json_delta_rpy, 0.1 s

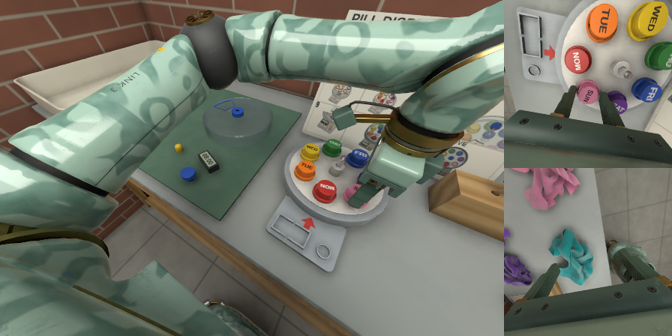R 360 -524 218, 0 0 -100, -100 -1 0, 110. L 485 -42 65, 0 0 -100, 99 -11 -1, 43. Base. Head 32 50. Camera 238 40 330, 54 34 -77, 53 -85 0

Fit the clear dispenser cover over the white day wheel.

{"left": {"position": {"x": 0.4, "y": -0.9, "z": 8.1}}}
